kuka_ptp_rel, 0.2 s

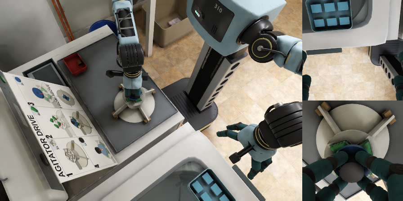R joints 90 2 -89 72 90 -91 -167, 477 63 135, 0 1 -100, -54 -84 -1, 8, tips 19 -13 131, 19 11 131, -19 13 131, -19 -14 131. L joints 25 114 -9 107 -63 99 -78, 349 450 300, 0 0 -100, 0 -100 0, 112, tips 19 66 131, 19 -66 131, -19 -66 131, -19 66 131. Torso joints 756. Base. Camera 648 421 882, -25 -35 -90, -86 51 4

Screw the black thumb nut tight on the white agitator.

R: PTP_REL {A1 -0.22, A2 -0.08, A3 0.18, A4 -0.07, A5 -0.36, A6 -0.17, A7 16.44}
R: GRIP(0.0)
R: SET_thumb({thumb_x 0.1, thumb_y 9.2, thumb_z -4.1})
R: SET_index({index_x 0.0, index_y -11.3, index_z -6.7})
R: SET_middle({middle_x 0.0, middle_y -13.4, middle_z -6.1})
R: SET_ring({ring_x 0.0, ring_y 13.1, ring_z -5.8})
